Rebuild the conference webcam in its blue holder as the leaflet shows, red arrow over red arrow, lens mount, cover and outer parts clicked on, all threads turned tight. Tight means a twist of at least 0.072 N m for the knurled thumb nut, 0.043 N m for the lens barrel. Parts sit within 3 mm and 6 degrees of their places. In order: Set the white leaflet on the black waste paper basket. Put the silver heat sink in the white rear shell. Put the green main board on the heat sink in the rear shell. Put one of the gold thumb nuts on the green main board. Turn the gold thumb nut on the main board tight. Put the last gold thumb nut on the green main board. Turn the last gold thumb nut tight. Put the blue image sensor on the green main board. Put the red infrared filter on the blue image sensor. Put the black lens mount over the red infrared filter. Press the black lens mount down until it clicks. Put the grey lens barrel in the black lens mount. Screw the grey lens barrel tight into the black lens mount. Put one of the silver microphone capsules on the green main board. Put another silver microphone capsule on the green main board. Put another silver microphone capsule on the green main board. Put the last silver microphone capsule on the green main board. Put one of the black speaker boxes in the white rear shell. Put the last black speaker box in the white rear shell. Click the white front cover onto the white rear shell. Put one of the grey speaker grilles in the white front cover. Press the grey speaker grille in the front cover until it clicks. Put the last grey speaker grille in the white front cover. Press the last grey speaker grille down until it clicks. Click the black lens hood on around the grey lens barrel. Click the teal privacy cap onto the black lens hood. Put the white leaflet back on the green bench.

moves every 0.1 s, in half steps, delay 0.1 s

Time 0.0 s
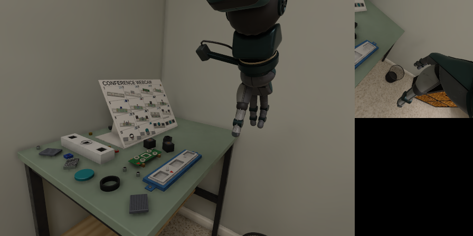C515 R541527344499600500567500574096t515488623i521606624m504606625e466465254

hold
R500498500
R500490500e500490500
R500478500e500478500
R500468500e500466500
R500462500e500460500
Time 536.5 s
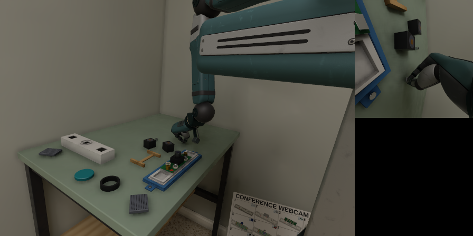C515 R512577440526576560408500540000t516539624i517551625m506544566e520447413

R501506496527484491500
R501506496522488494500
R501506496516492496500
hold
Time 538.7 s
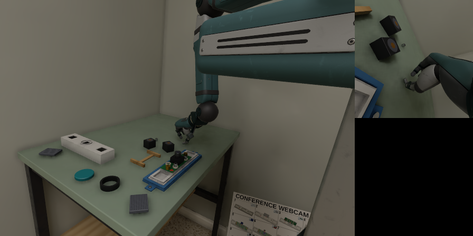C515 R513575440513591540430480569011t515529625i515565626m506544574e524444414

R503498503484524521500
R503498503484524521500
R503498503486524521500
R505500503486524521500
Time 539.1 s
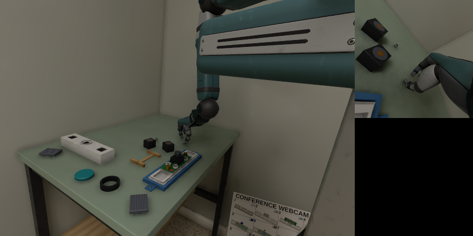C515 R513575440503597526450479584011t515529625i515565626m506544575e526442415

R505500503484524521500
R505498503484526521500
R505498503486526521500
R504500501487526519500
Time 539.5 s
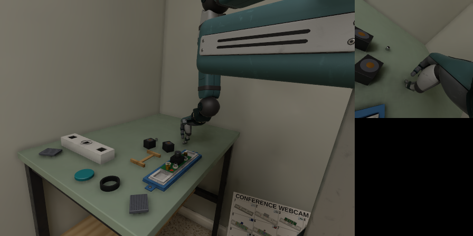C515 R514575441491598515470483594011t515529625i515565626m506544575e528440415

R504500501487526519500
R506500502487526519500
R506500502487526519500
R506500502487526519500
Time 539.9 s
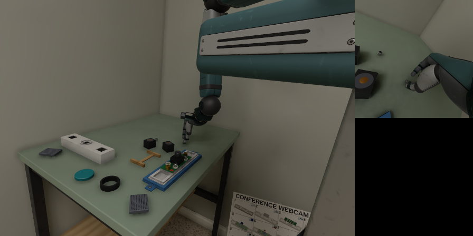C515 R514575441478597508491490599011t515529625i515565626m506544575e530439416

R503500503487524517500
R503500503490520516500
R504500501493516511500
R502500501494510507500
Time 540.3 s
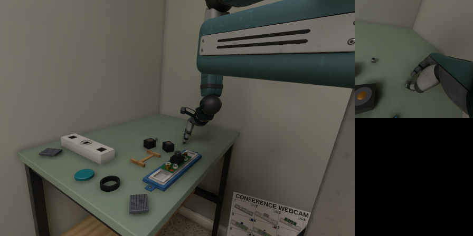C515 R514575441467594505509498600011t515529625i515565626m506544575e531439416

hold
hold
hold
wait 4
R500502500500494494500
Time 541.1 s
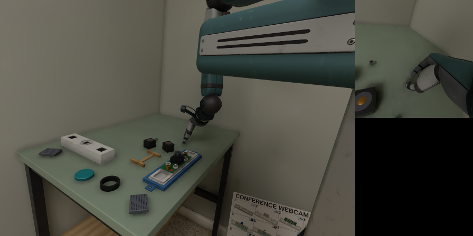C515 R514575441465594504512500599011t515529625i515565626m506544575e531439416

R498504499499486487500
R496504501500478484500
R496506501501476480500
R496508499501478482500
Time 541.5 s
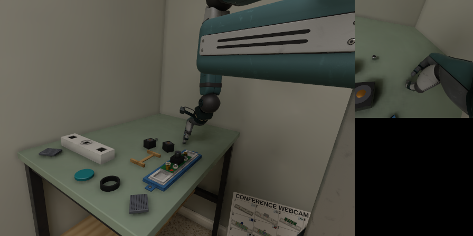C515 R514576441474597501500499600011t515529625i515565626m506544575e530438416

R498508499499482487500
R498512499
R500514500499498498500
R500510500
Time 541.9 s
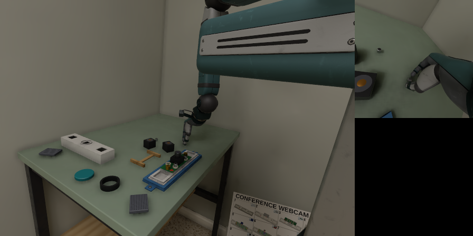C515 R514579441483598498490500599011t515529625i515565626m506544575e529439416

R500504500
hold
hold
Rt501499500
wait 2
R500504500506500502500
R502504499510500503500t500505500i500494500
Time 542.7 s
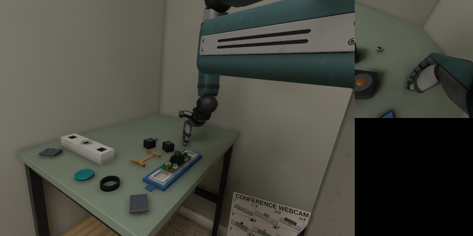C515 R514579441483598498490501599011t515528624i515565626m506544575e529439416

hold
Ri501494500
Rt500506500i501494500
Rt500507500i501494500
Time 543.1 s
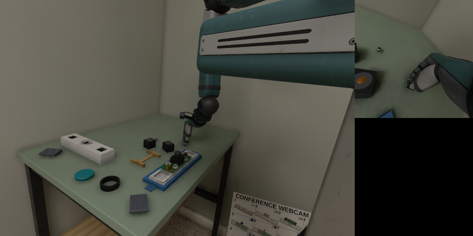C515 R515578440482598501490497599007t516530625i516560626m506544575e529440416

Rt500508499i501494500
Rt499509499i500494500
Rt499506498i500497499
Rt500509497i501493497m500500498
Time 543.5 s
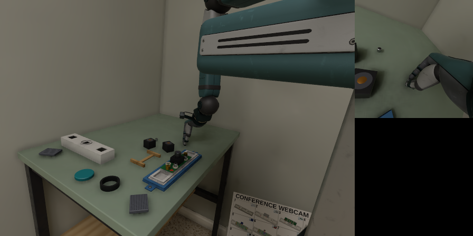C515 R515578440482598501490497599003t516532626i516555627m506544575e529440416

Rt500513496i501491496m500500497
Ri501493497m500500497
R500506500m500500497
Rm500500497
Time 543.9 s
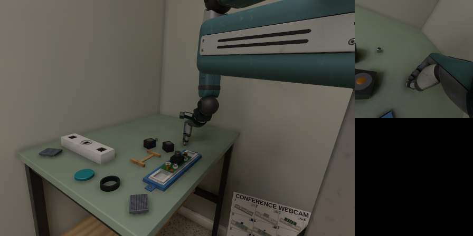C515 R514578441482598502490496599002t515531625i517552626m506544571e529440416

hold
Rm500500497
Rt501510498i501496499
R499508498494500498500t500503499i500499500m500500501
R499508496488500497500t500499500i500501500
R501508496490500497500t500496500i499502500
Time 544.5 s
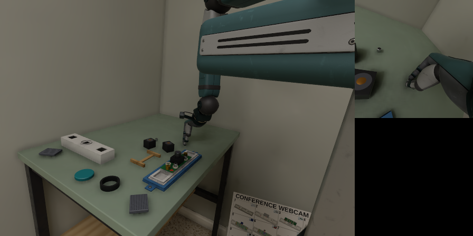C515 R514578441482598499490499599002t515532625i516554626m507544568e529439416

Rt500493500i499503500
R501506496t500488499i498516499m500500502
Rt500488499i498519498m500500503
Rt500494499i498521497m500500504
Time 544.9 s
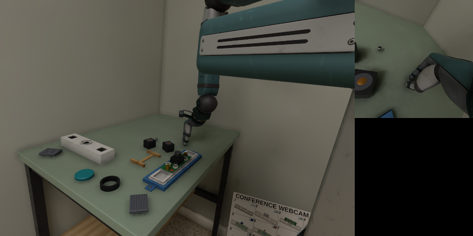C515 R514579440483599496490502599011t515524625i516557626m506544571e529439416

Rt500504500i499516497m500500502
Rt500505500i500502500m500500502
Rt500509500i501491501m500500499
Rt501511499i502486501m500500497
